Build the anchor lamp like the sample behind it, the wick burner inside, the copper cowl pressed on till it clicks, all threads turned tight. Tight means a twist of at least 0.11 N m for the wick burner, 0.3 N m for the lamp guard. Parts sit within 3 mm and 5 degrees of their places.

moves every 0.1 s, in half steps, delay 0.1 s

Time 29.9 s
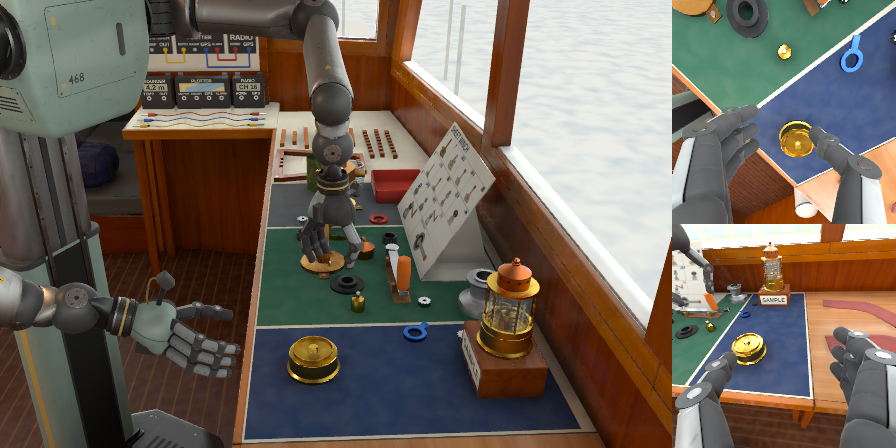C526 R456657467593533515517497402110t500435645i523563646m500563646r477563646e350578424 L501657533500600500582500442058t500538645i523463647m500463647r477463646e489552597

R541582582496494494500 L535574551498444499500e496562530
R539578582494496494500 L534568548500448500500
R535570574494496492500e558576570 L530560540500454500500
R528556559498496495500e547556559 L522544529499466497500
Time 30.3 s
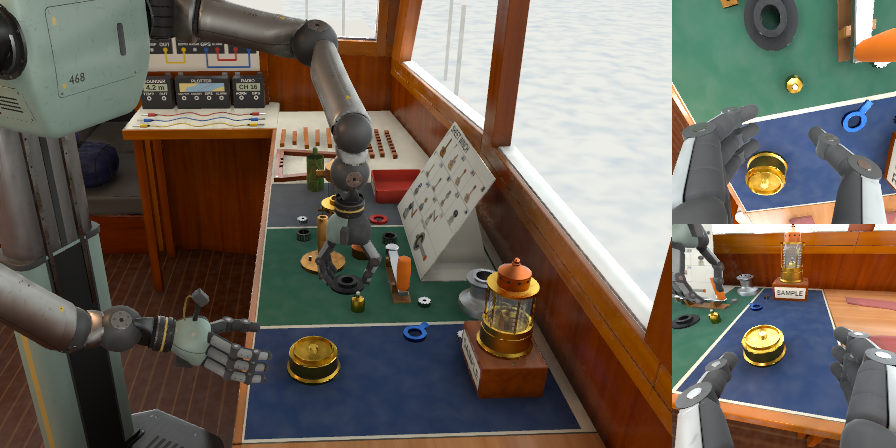C526 R466676485594529518521492403110t500435645i523563646m500563646r477563646e365598437 L509674544499600500598501482058t500538645i523463647m500463647r477463646e488565603

R523536542497498497500 L514530520499476497500
R512516519 L507514511
R502504505500500500500 L501502504500498500500
hold
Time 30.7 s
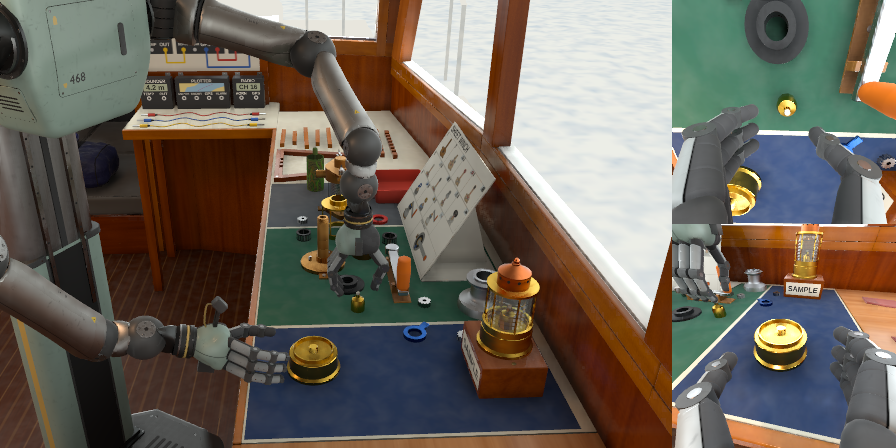C526 R471684494595526519522489403110t500435645i523563646m500563646r477563646e372607447 L513681549500600500600500501058t500538645i523463647m500463647r477463646e487570605

L496498499
hold
hold
R497498501
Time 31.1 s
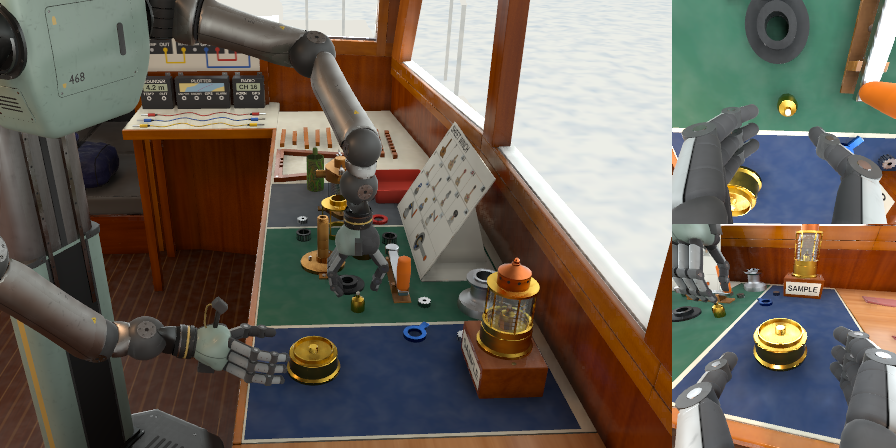C526 R471684494595526519523490403110t500435645i523563646m500563646r477563646e372607447 L513681549500600500600500500058t500538645i523463647m500463647r477463646e487570605

L497496501
hold
R497498501
hold
R497498501
R505500504 L499506508t500497500i500503500m500503500r500503500
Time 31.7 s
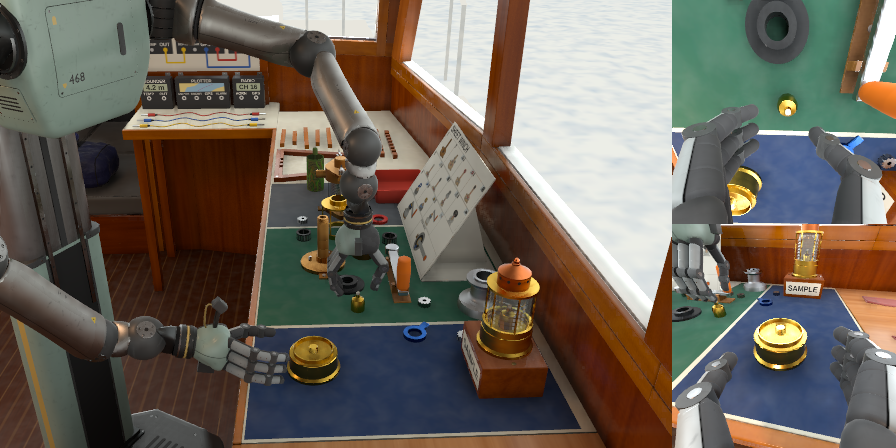C526 R471684494595526519523490403110t500435645i523563646m500563646r477563646e372607447 L513681549500600500600500500058t500538645i523463647m500463647r477463646e487570605

R517504510 L504522518t500495500i500505500m500505500r500505500
R535510515 L505536523i500505500m500505500
R552520516 L504548514t500495500i500505500m500505500r500505500
R554524515 L501548504t500494499
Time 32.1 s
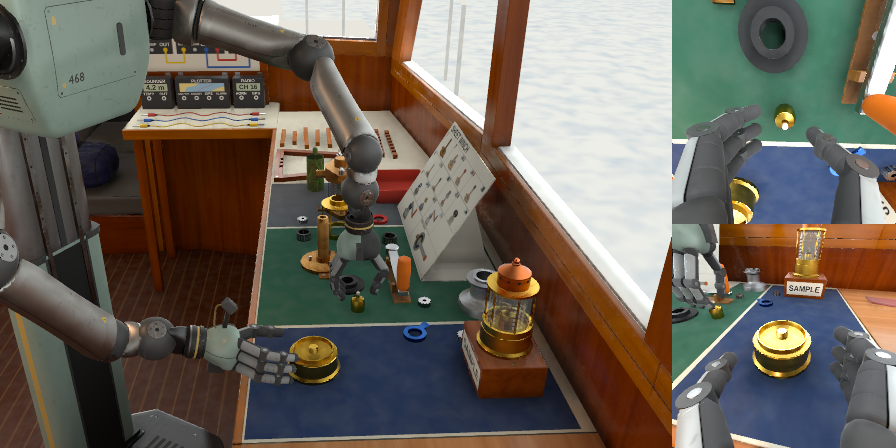C526 R477686496595526519523490403110t500435645i523563646m500563646r477563646e374609449 L514687552500600500600500500050t500535645i523467647m500467647r477467646e487572606

R545520510e535514538 L497538501t500499500i500501500m500501500r500501500
R531516507 L497522501t500496500i500502500m500502500r500502500
R523510506 L496508501t500500501r500501500
R513508505
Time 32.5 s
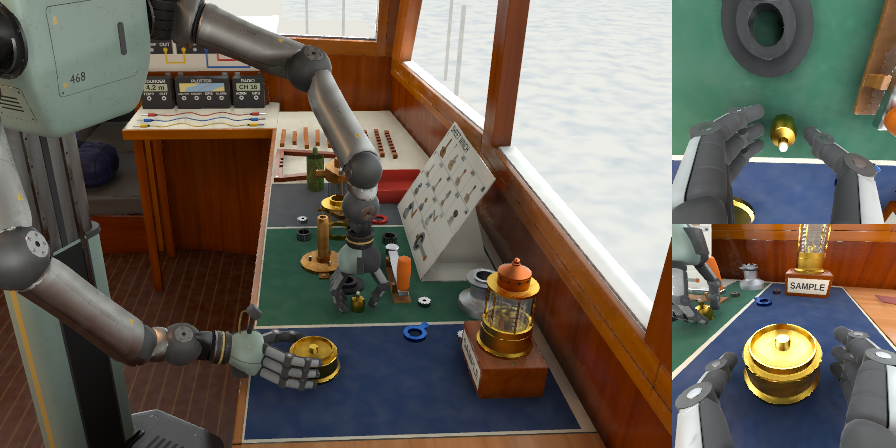C526 R486691498595526519523490403110t500435645i523563646m500563646r477563646e381612457 L514695552500600500600500500044t500531645i523469647m500469647r477469647e485577603

Lt500501500
hold
R498498499 L498498499
hold
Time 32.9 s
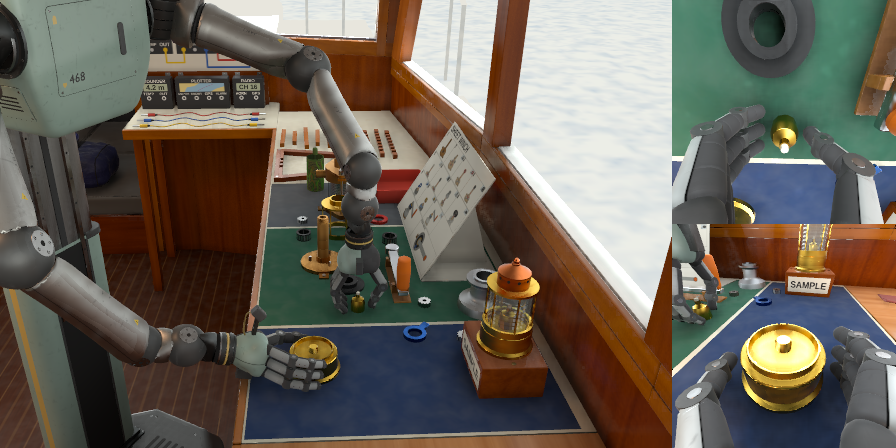C526 R488692499595526519523490403110t500435645i523563646m500563646r477563646e382613460 L514695552500600500600500500044t500532645i523470647m500470647r477470647e485577603

hold
Rt500507500i500502501m500493500r500493500
Rt500511501i500500502m500487501r500487501
Rt500511501i500501502
Rt500510500i500502501m500489500r500489500
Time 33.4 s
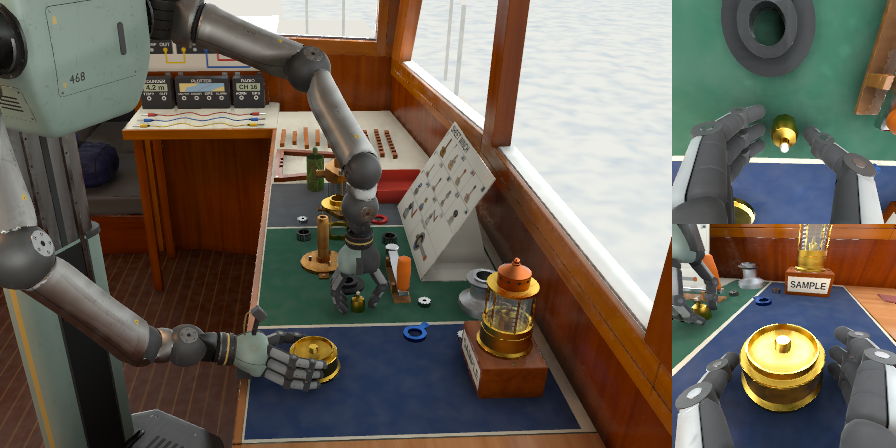C526 R488692499595526519522490403100t500440645i523565647m500558647r477558647e382613459 L514695552500600500600500500044t500532645i523470647m500470647r477470647e485577603

Rt500509500i500505500m500493500r500492500
Rt500509499i500506499m500491499r500489499
Rt500511500i500506499m500488500r500487500
Rt500513500i500505499m500486500r500485500
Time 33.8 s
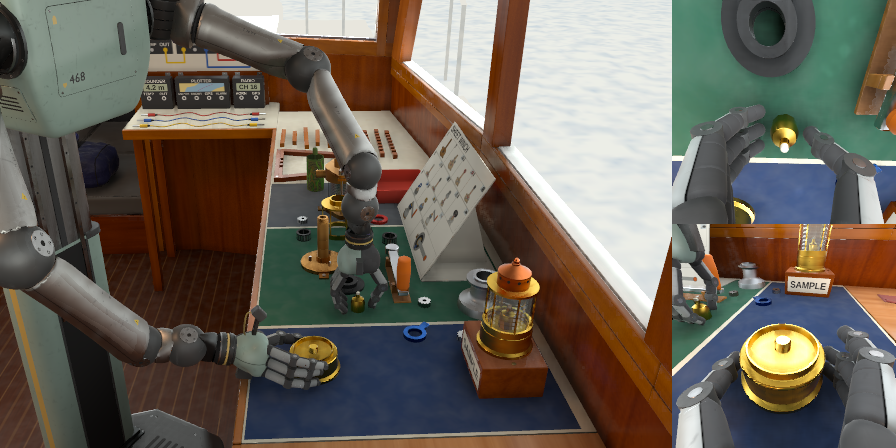C526 R488692499595526519523490403089t500444645i523569648m500551647r477551647e382613459 L514695552500600500600500500044t500532645i523470647m500470647r477470647e485577603

Rt500517500m500483500r500483500
Rt500520500m500482499r500482499
Rt500522500
hold
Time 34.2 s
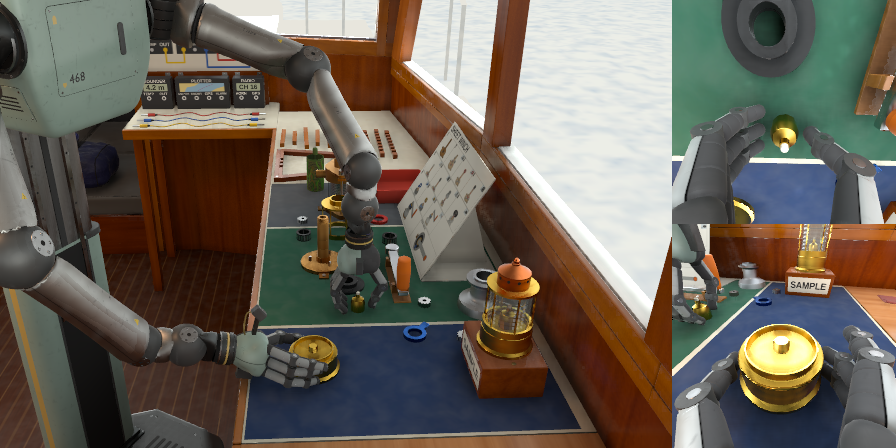C526 R488692499595526519523489403088t500443645i523574647m500549647r477547647e382613459 L514695552500600500600500500044t500532645i523470647m500470647r477470647e485577603

Lt500498500i500502500m500502500r500502500
Lt500495500i500506500m500506500r500505500
Lt500491500i500509500m500509500r500508500
Lt500489500i500511500m500511500r500511500
Lt500497499i500502499m500502499r500501499
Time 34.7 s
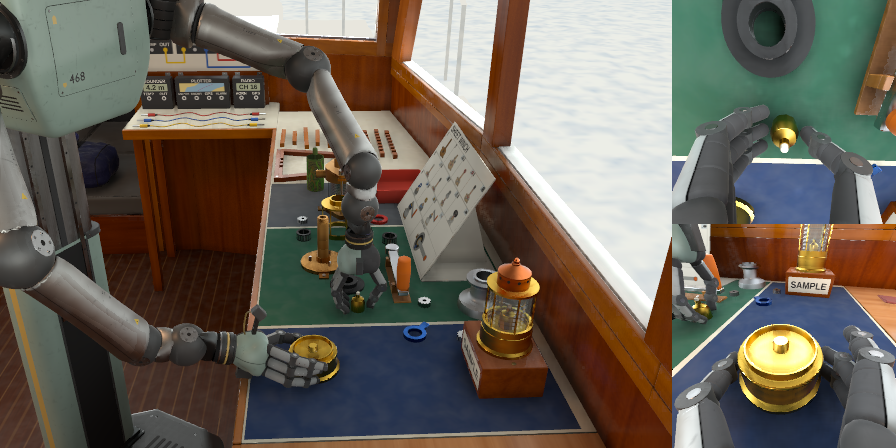C526 R488692499595526519523489403088t500443645i523574647m500548647r477547647e382613459 L514695552500600500600500500033t500527645i523476647m500476647r477475647e485578602

Lt500489496i500506498m500506498r500505498
Lt500481492i500508497m500511496r500508497
Lt500475489i500512496m500515495r500512496
L498494499500498500500t500479491m500517495
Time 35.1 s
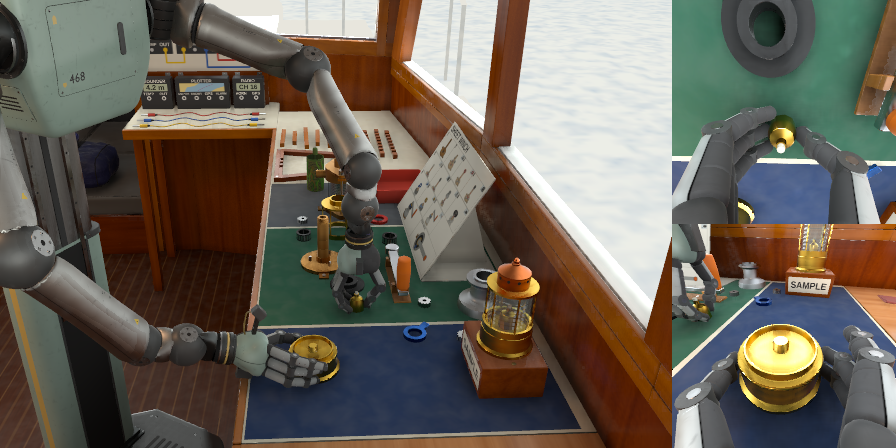C526 R488692499595526519523489403088t500443645i523574647m500548647r477547647e382613459 L514695552500600500600500500026t500520643i523484645m500476647r477483644e485578602

L498478499500490500500t500482493i500507498m500522493r500507499
L497458497500478500500i500505499m500528491r500504500
L487450478500452500500m500530489r500503500
L476450453501428498500t500485494m500531489r500503499
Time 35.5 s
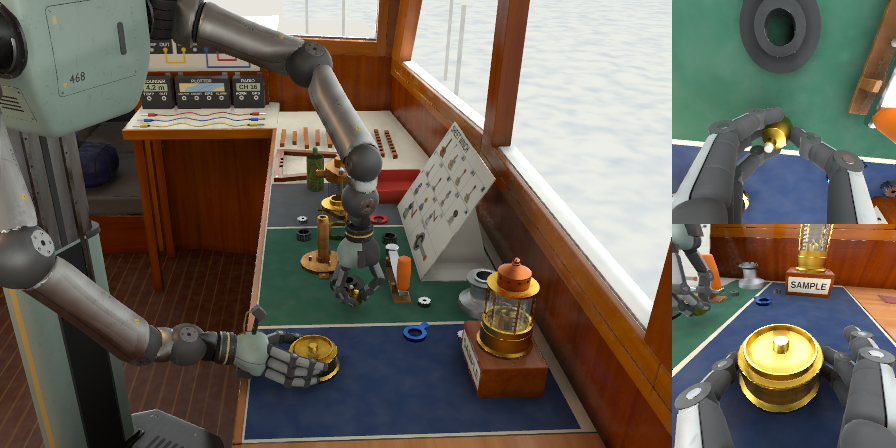C526 R488692499595526519523489403088t500443645i523574647m500548647r477547647e382613459 L514689551500600500599500514024t500514642i523491643m500472648r477491643e485576604

L463458430501410498500t500485494
L454466414500400500500
L451474406500394500500t500486495i500501500m500529490r500500501
L453478407500392500500t500487495m500527491r500499501e476516419
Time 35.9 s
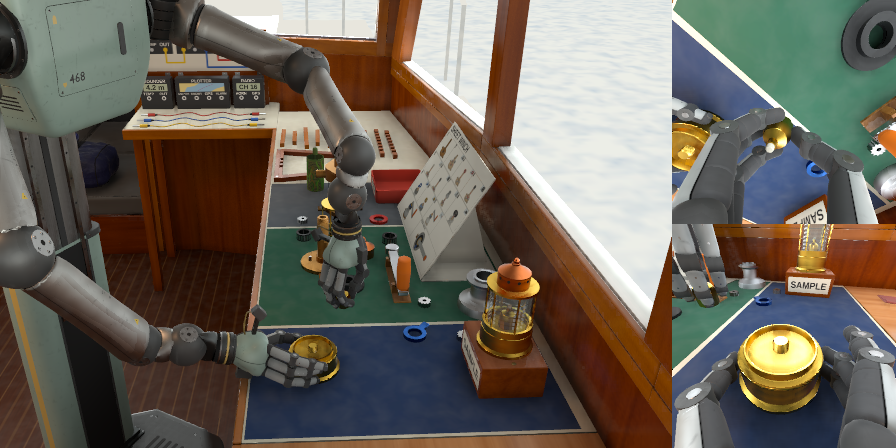C526 R488692499595526519523489403088t500443645i523574647m500548647r477547647e382613459 L506681535500600500567500574024t500515642i523492643m500473648r477493642e484577598

L449482405500390500500t500488496i500500501m500525492r500498501
L449484403500390500500t500489497i500499501m500521494r500498501
L452490409500396500500t500490497r500498501
L454496416500404500500t500492497i500498500m500519494r500497501
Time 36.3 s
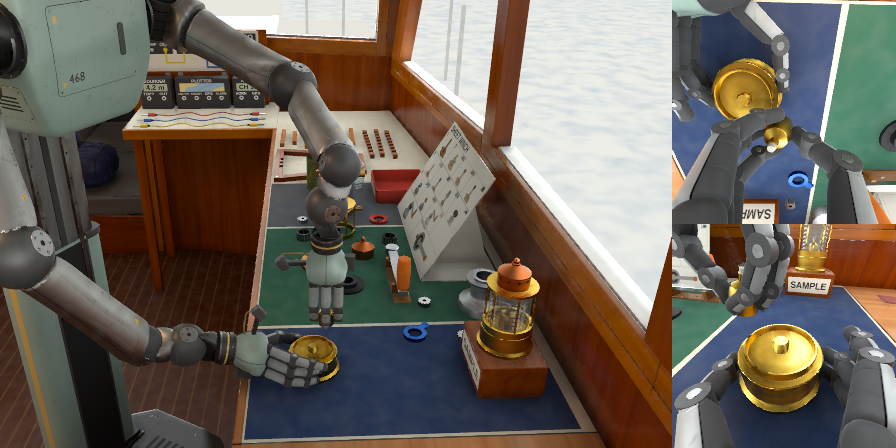C526 R488692499595526519523489403088t500443645i523574647m500548647r477547647e382613459 L496678514499600500492500600025t500516643i523491644m500473648r477491643e477581580

L464504434501424498500t500494498i500497501m500519495r500497501
L476506460501448498500t500496499i500496501m500518495r500497501
L489504483498474499500m500517495r500497501
Lt500496499m500519494
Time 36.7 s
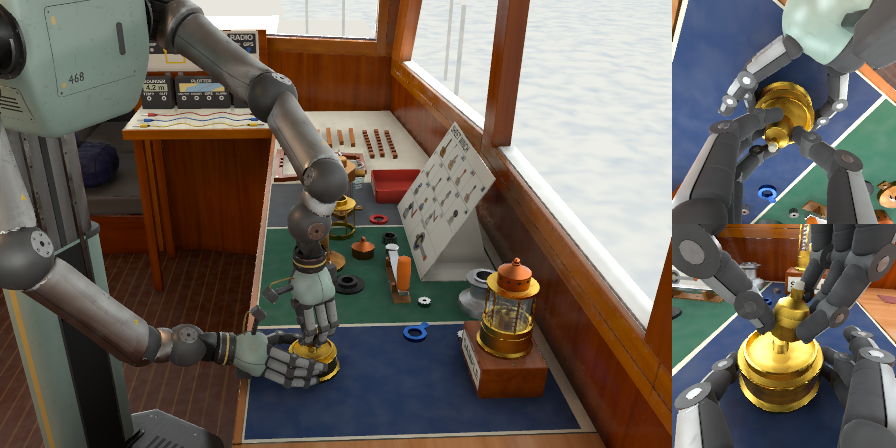C526 R487692499595526519523490403088t500443645i523574647m500548647r477547647e382613459 L490679501499600501445499583026t500517644i523490644m500474648r477488644e468583565

hold
Lt500495498m500518494
Lt500493498m500517495
Lt500491497i500501500
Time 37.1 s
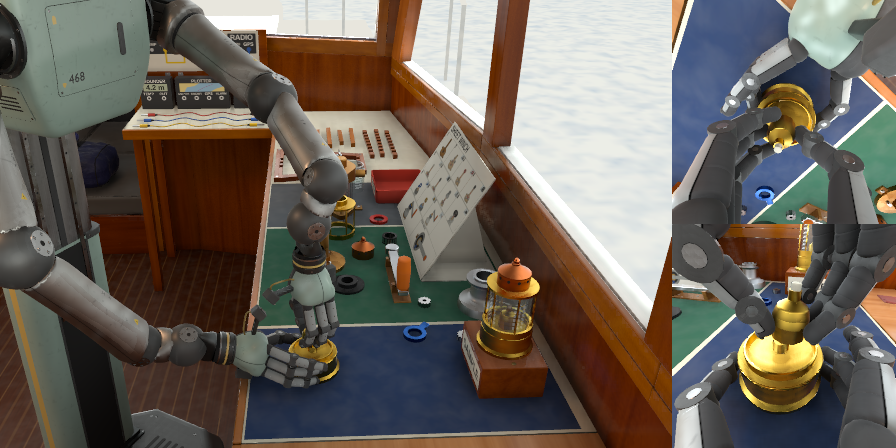C526 R488692499595526519523489403088t500443645i523574647m500548647r477547647e382613459 L490679501499600500444500583026t500520645i523488645m500477647r477487645e468584565

Lt500489496i500502500m500517495r500501500
Lt500488496
Lr500502500
hold
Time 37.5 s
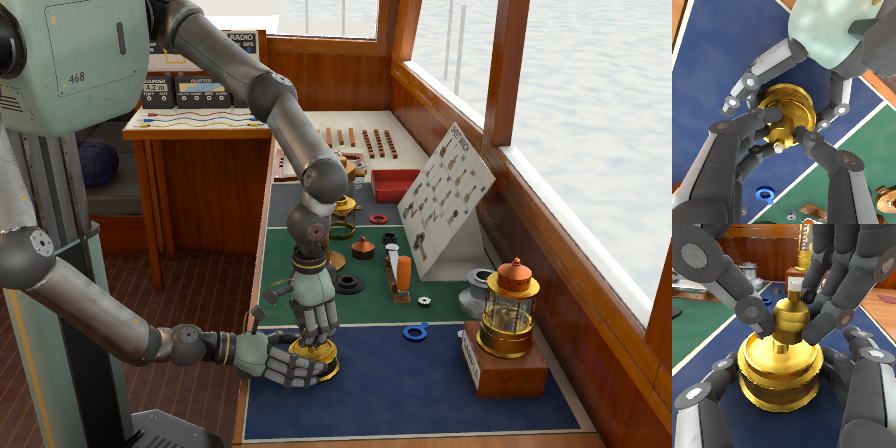C526 R488692499595526519523489403088t500443645i523574647m500548647r477547647e382613459 L490679501499600500444500583025t500520645i523489645m500477647r477488645e468584565

hold
L502502507494500498500t500491497m500515496r500499500
L504504514489500496500t500492498i500499500m500514496
L503506516489500496500t500493498
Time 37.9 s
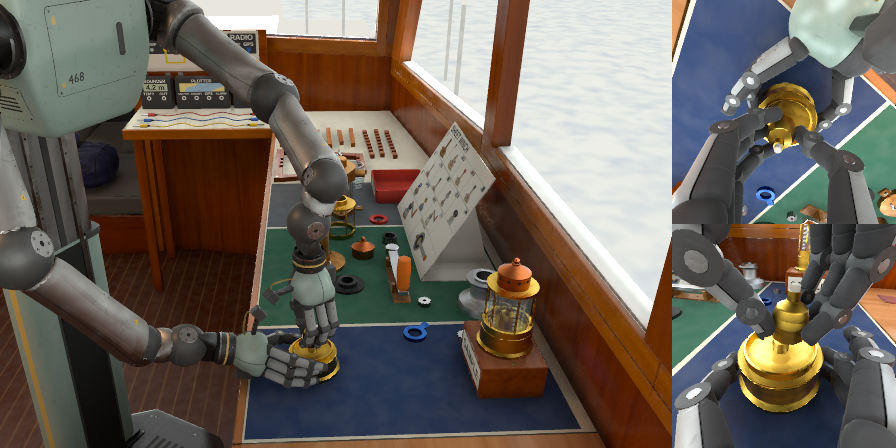C526 R487692499595526519523490403088t500443645i523574647m500548647r477547647e382613459 L490680501500600497444502583026t500520645i523489645m500476647r477488645e469584567

L502508511491500497500r500499500
L500510506494500498500t500493498m500516495
L499514502
L497516501
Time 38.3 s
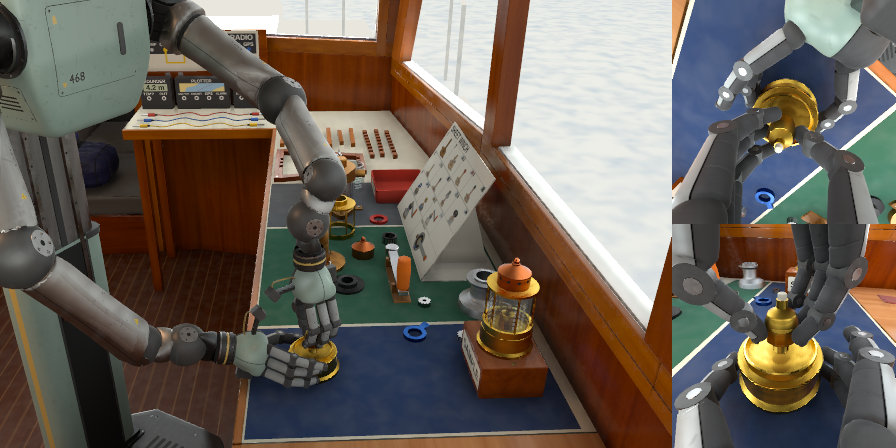C526 R488692499595526519523489403088t500443645i523574647m500548647r477547647e382613459 L491682503503600492444508583026t500520645i523488645m500477647r477487645e472588576

L497516501
hold
hold
hold
L499500502500546500500
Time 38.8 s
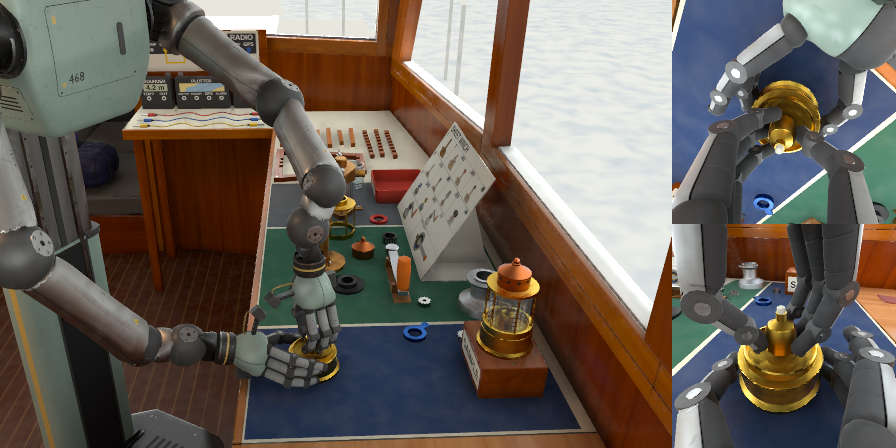C526 R488692499595526519523489403088t500443645i523574647m500548647r477547647e382613459 L491685503503600492444508583025t500520645i523488645m500477647r477487645e471589575

L501500503500594500500
L501500503500612500500
L502500501500612500500e499466466
L502500501500612500500
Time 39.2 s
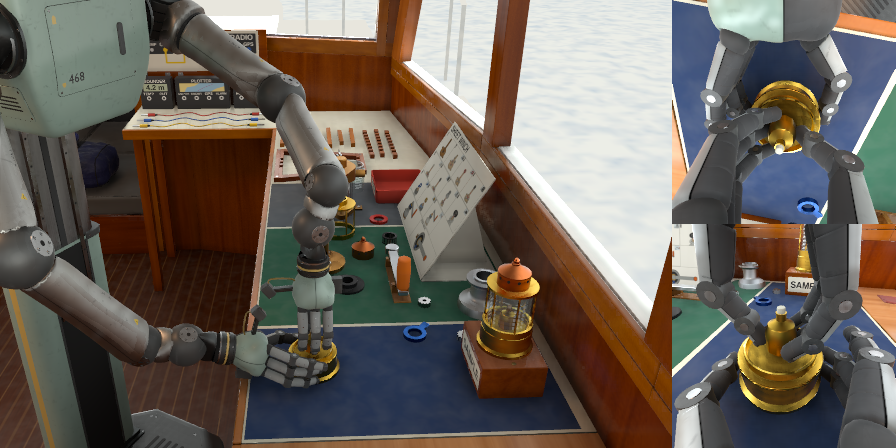C526 R488692499595526519523489403088t500443645i523574647m500548647r477547647e382613460 L491685503498600492496508600025t500520645i523488645m500477647r477487645e472585573

L500500500500612500500
L500500500502612501500
L500500500502612501500
L500500500500612500500
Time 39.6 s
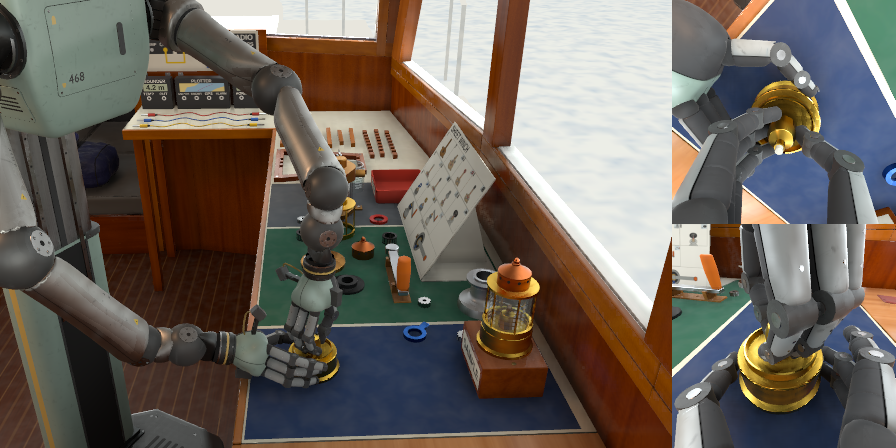C526 R487692499595526519523489403088t500443645i523574647m500548647r477547647e382613459 L492685503492600496572508569025t500520645i523488645m500478647r477487645e470579564

L499500502500612500500
L499500502500612500500e469486455
L499500502500612500500
L499500502500612500500
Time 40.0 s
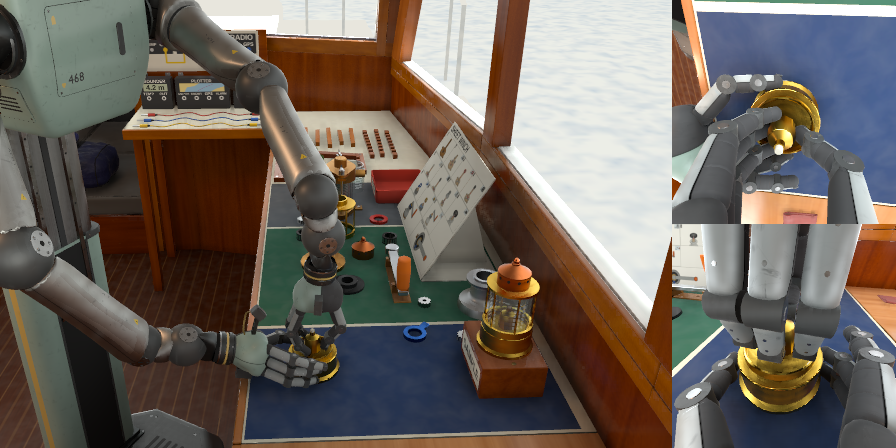C526 R487692499595526519523489403088t500443645i523574647m500548647r477546647e382613460 L491685502492600503599509491025t500520645i523488645m500477647r477487645e464575555

L497500501500614500500m500514496e481494481
L497500501500614500500e487502489
L497500503500610500500e496506499
L496498505500612500500e506504506
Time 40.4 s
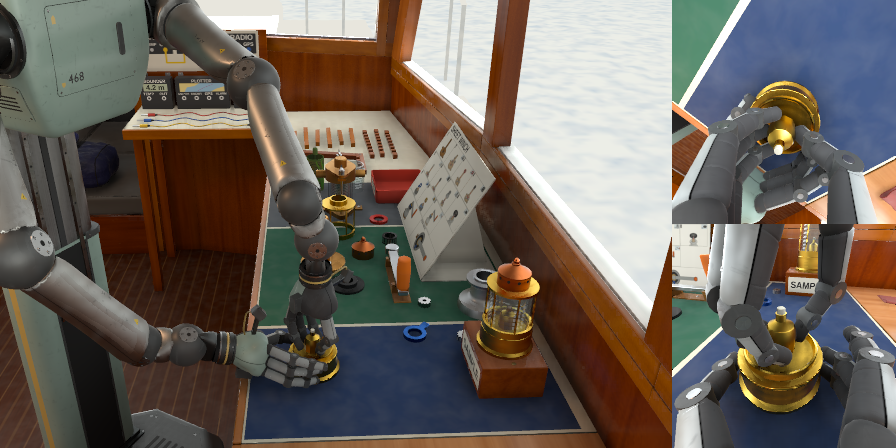C526 R488692499595526519523490403088t500443645i523574647m500548647r477546647e382613460 L491685502497600508558508419025t500520645i523488645m500477647r477487645e461573551

L498500506500614500500e512498513
L497500508500612500500
L500500506501612498500e520488516
L500500506501612498500e521494518
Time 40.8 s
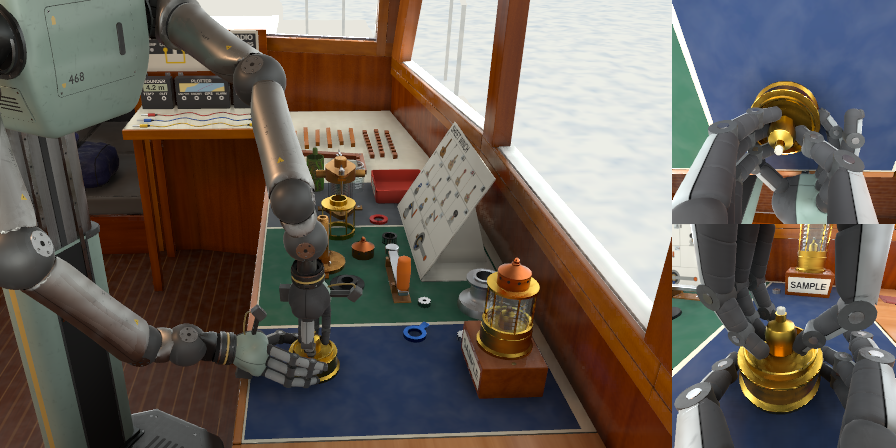C526 R488692499595526519523490403088t500443645i523574647m500548647r477546647e382613460 L490685502504600507478508403025t500520645i523488645m500478647r477487645e464571553

L500500506500604500500
L500500506500564500500
L501500504500524500500
Lt500491497
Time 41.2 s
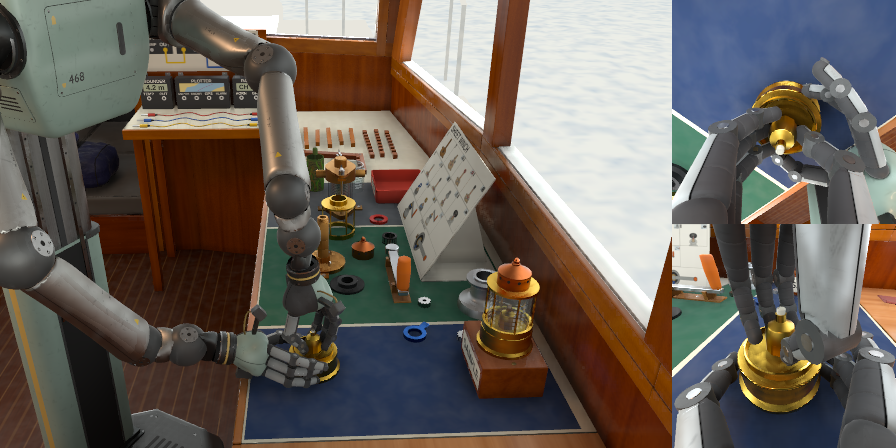C526 R488692499595526519523490403088t500443645i523574647m500548647r477546647e382613460 L490685502508600503421508439025t500521645i523488645m500478647r477487645e469567557

hold
Lt500493498m500510497
L501500503501496498500t500498499m500503499
L501500503500486500500t500501500m500499500
L501500503497450501500i500499500r500499500
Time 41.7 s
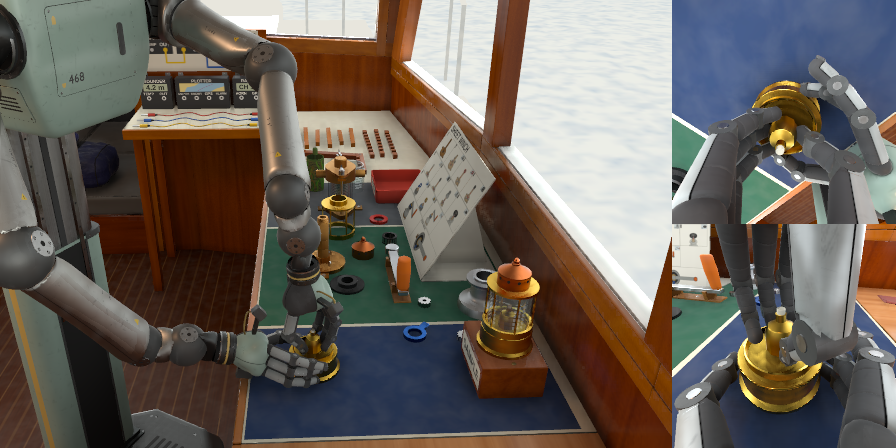C526 R488692499595526519523489403088t500443645i523574647m500548647r477546647e382613460 L490685502508600503420508441025t500521645i523488645m500478647r477487645e469567557

L502500501496412505500t500501500i500498500m500499500r500498500
L502498501494394504500m500499500
L499498502492390504500t500502500i500496500m500497500r500496500
L499498504492390504500t500506500i500490501m500494500r500491501
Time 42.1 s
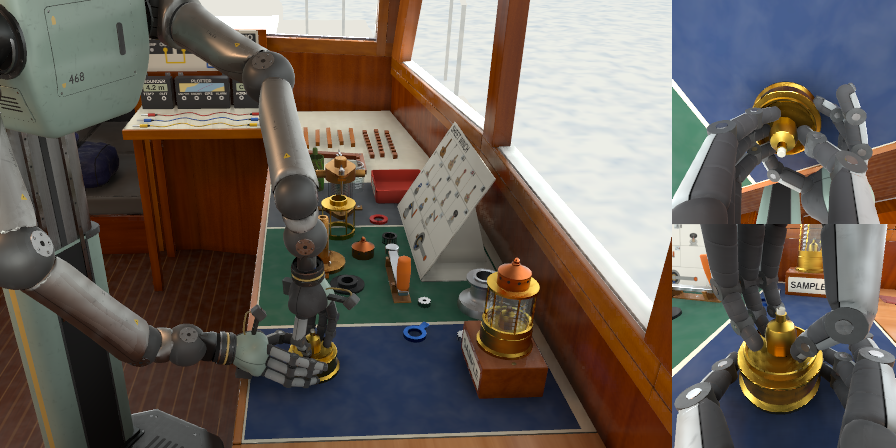C526 R488692499595526519523490403088t500443645i523574647m500548647r477546647e382613459 L491685502503600504462505407029t500524646i523487645m500477647r477486645e468572557

L499498504493392502500t500507499i500487501m500492499r500488501
L499498504496392501500t500505499i500489501m500495499r500490501
L497498501498392499500i500492501m500499499r500493501
L497500503498392499500i500493502m500502500
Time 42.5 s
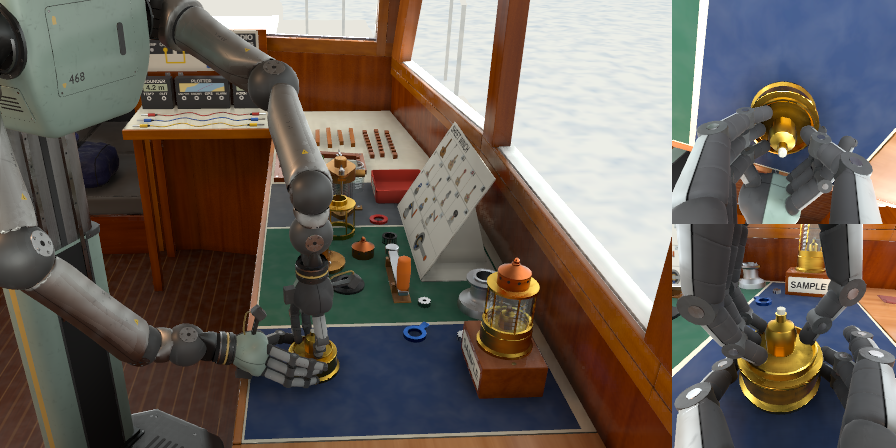C526 R488692499595526519523489403088t500443645i523574647m500548647r477546647e382613459 L491685502500600500543500410041t500529645i523478645m500470647r477476646e469577562

L497500503498394499500i500493502r500497501
L497500503500392500500i500493502r500497501
L497502503500390500500r500497501
L495502502500392500500i500493501r500497501
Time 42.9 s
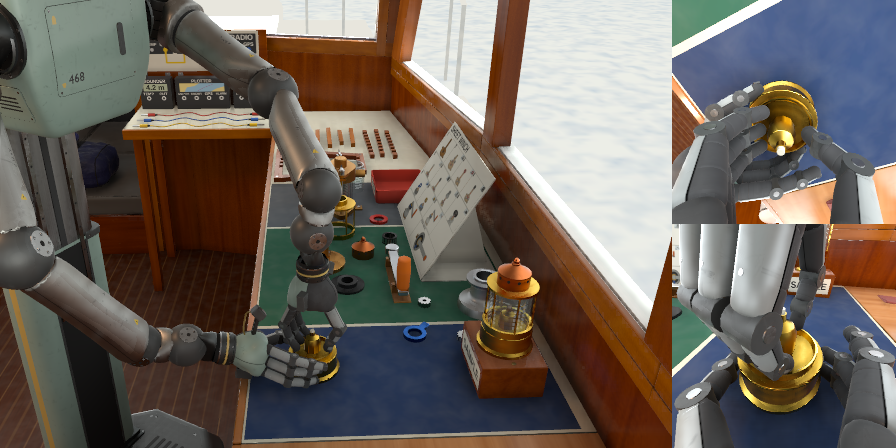C526 R487692499595526519523489403088t500443645i523574647m500548647r477546647e382613459 L492685502500600500595500470040t500529644i523475646m500472647r477474646e468581564

L495502502500392500500i500493501
L494502500500392500500t500501501r500496501
L494502500500392500500i500493501
L494502498498392499500
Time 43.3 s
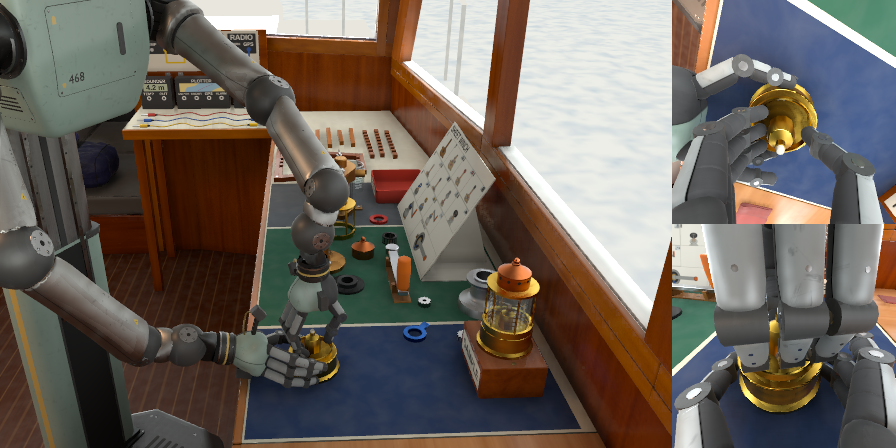C526 R487692499595526519523489403088t500443645i523574647m500548647r477546647e382613459 L492684503500600501587500549039t500529644i523473646m500472647r477473646e467585565

L494502498499392497500
L496502499501390498500i500493502
L496502499500390500500r500496501
L497504497500392500500i500493502
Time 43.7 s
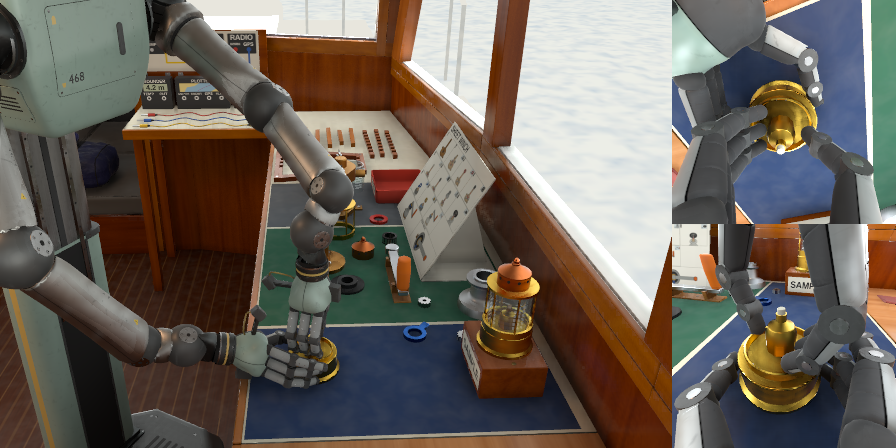C526 R488692499595526519523489403088t500443645i523574647m500548647r477546647e382613459 L491684503500600500523500597039t500529645i523472646m500472647r477473646e466589566

L499504497500390500500
L498504499500390500500r500495502
L500504500501390498500
L500502500501392498500i500491502r500494502
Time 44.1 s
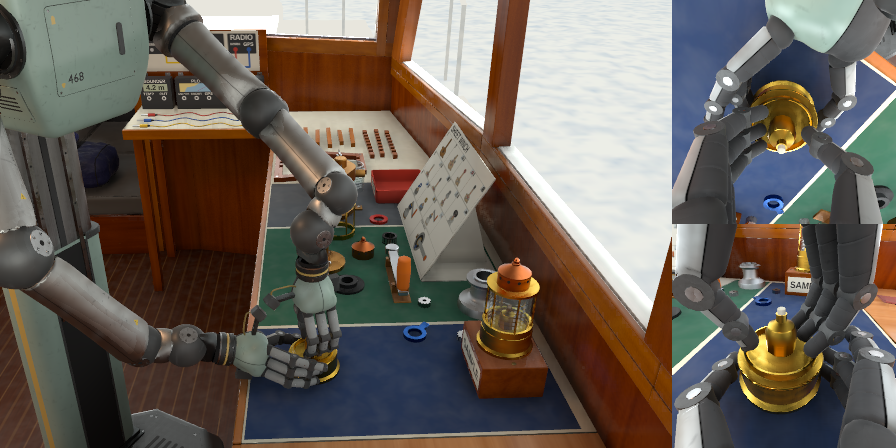C526 R488692498595526519523489403088t500443645i523574647m500548647r477547647e382613459 L491684503499600500445500583040t500530645i523474646m500472647r477473646e464593567

L500502500500400500500
L501504503500436500500i500490502
Li500493501
L500506506502496501500
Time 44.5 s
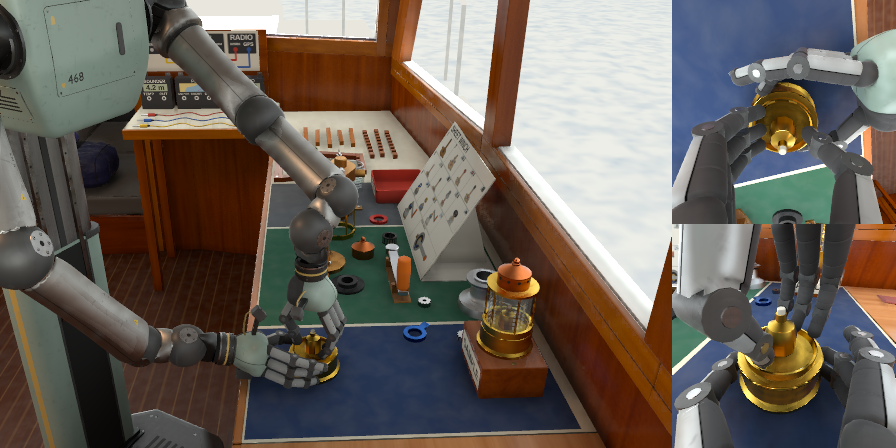C526 R488692499595526519523489403088t500443645i523574647m500548647r477546647e382613460 L491684502500600499405500531040t500530645i523470647m500472647r477471647e462596568

Lr500496500
Li500496500
L502506507t500497500i500499500m500502500r500501500
L503504510502502501500t500494500i500506500m500505500r500505500
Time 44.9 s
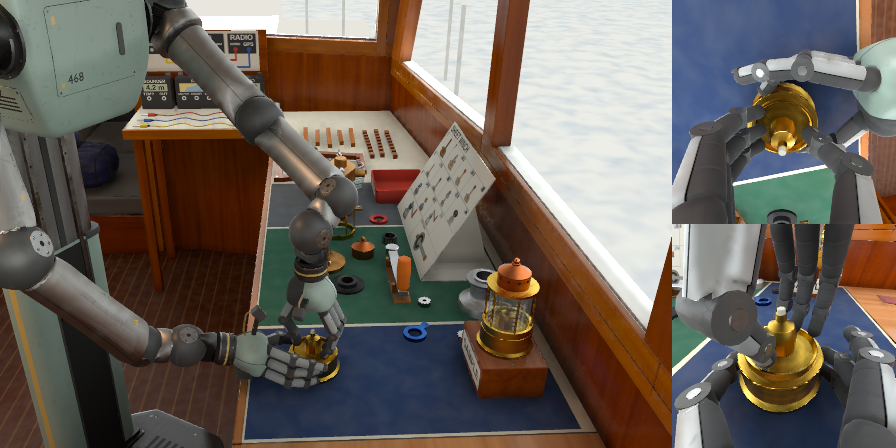C526 R488692499595526519523489403088t500443645i523574647m500548647r477547647e382613460 L491684502500600499404500529040t500530645i523469647m500472647r477471647e462596568

L502504511502504501500i500510500
L500504511502506501500t500494500i500511500m500505500r500505500
L499504508500508500500t500498500i500505500m500505500r500505500
L500502506500508500500t500500499i500505500
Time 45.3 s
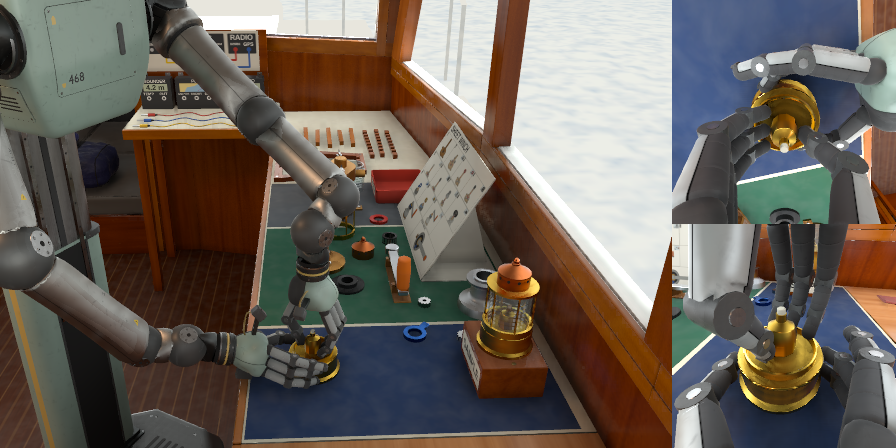C526 R488692499595526519523489403088t500443645i523574647m500548647r477547647e382613459 L491685503500600500405500531030t500524645i523478647m500477647r477479646e462596569

Rm500496500r500499500 L501500504500506500500t500492497i500502499m500503499r500501500
Rm500494500 L499500504500506500500t500483494i500506498m500507498r500502499
Rm500491500r500497500 L497500503500514500500t500477491i500509497m500510496r500505498
Rm500485500r500492501 L499498502500550500500t500480492m500511496r500505498
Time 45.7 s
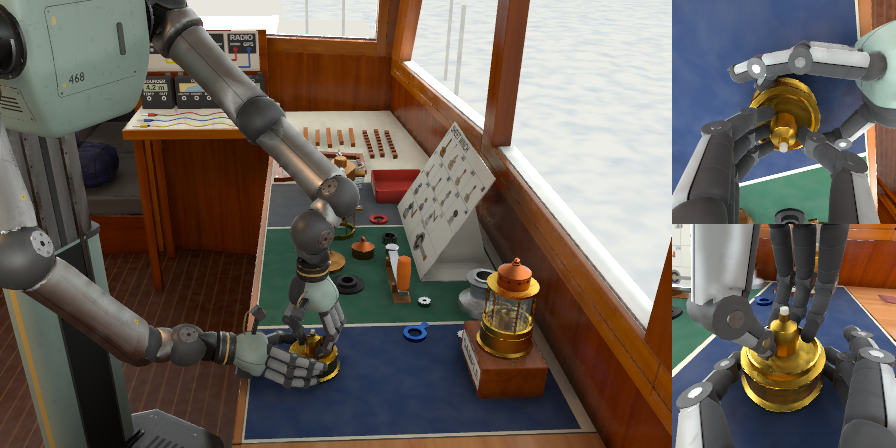C526 R487692499595526520523490403088t500446645i523574647m500552646r477551646e382613459 L491685503500600500407500536025t500521644i523482645m500478647r477482645e462596569

Rm500482500r500487500 L502498501500588500500t500482493i500506498m500514496r500507498
Rr500483500 L502498501500606500500t500485495m500516496r500504500
L500496500500610500500t500487495i500504499r500502500
L497496501500610500500t500489496i500503499m500514496r500499500
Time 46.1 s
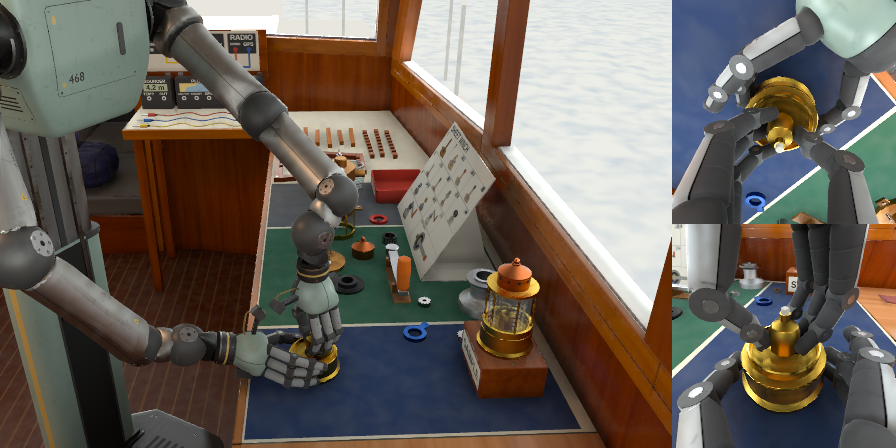C526 R487692499595526519523490403088t500446645i523574647m500552646r477550647e382613459 L492685504500600500447500585024t500518644i523485645m500476647r477489644e463594568

Rm500493500r500495500 L497498501500610500500t500491497i500502500m500511498r500497501
Rm500488500r500492500 L495498502502610501500t500494498i500501500m500510498r500496501
Rm500485500r500489500 L494498504502610501500t500496499m500509498
Rm500482500r500485500 L494498504501610503500t500497499i500500499m500509498r500497501
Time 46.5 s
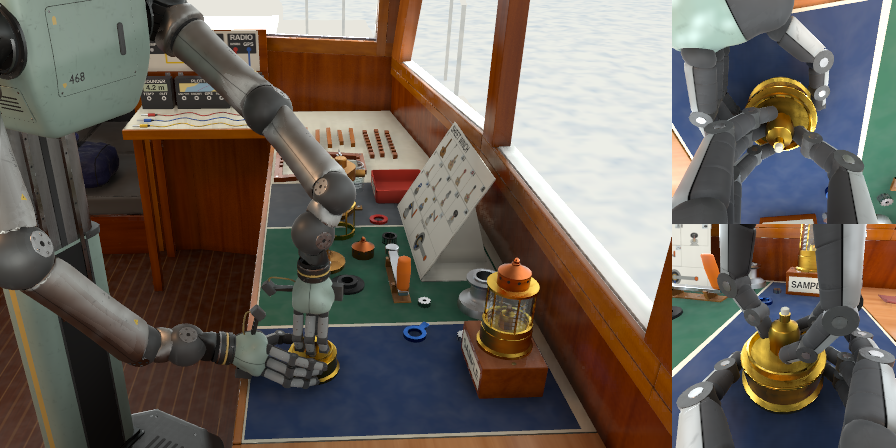C526 R487692499595526520523490403088t500446645i523574647m500552646r477550646e382613459 L492685503501600500527500596026t500518644i523484645m500475647r477486644e465590567

Rr500483500 L494500506502610501500t500498499i500499500r500497501
Rr500482500 L493500508502610501500m500509498
L494500511502610501500
L497500508500610500500t500495499i500501500m500512497r500501500
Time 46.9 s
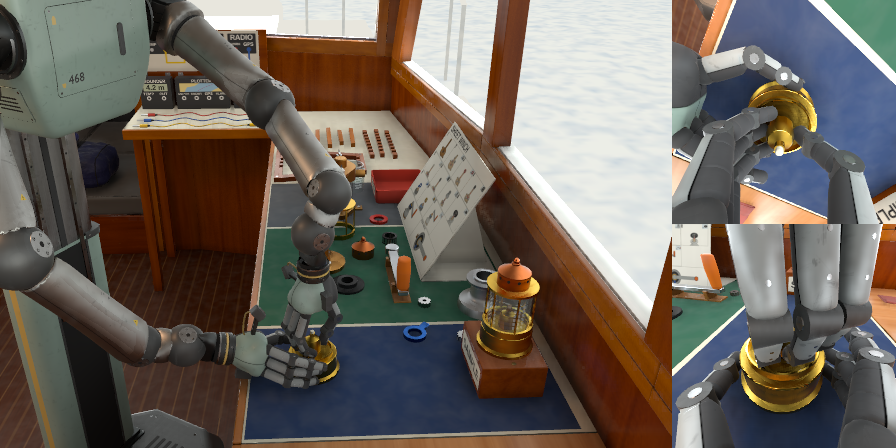C526 R487692499595526520523489403088t500445645i523574647m500550647r477548647e382613459 L492685503500600500589500545027t500519644i523483645m500475647r477483645e467587566

L498500506500610500500t500493498m500512497
L498500506502610501500
L499498508502610501500t500492498i500502500m500511497r500502500e505474487
L499498508500610500500i500501500m500510497r500501500
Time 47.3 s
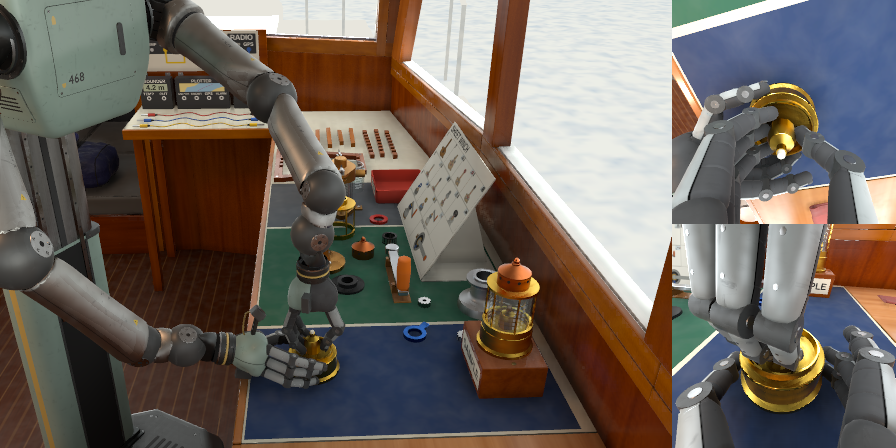C526 R487692499595526519523489403088t500445645i523574647m500550647r477548647e382613459 L492685502500600500594500466026t500520645i523484645m500477647r477484645e468583565

L499500510500610500500t500493498m500508498
L495500507500608500500t500494498i500498501m500506499r500499500
L495500507502610501500t500495498i500496501m500504499r500498500
L495502509502610501500t500495499i500495502m500502500r500497501
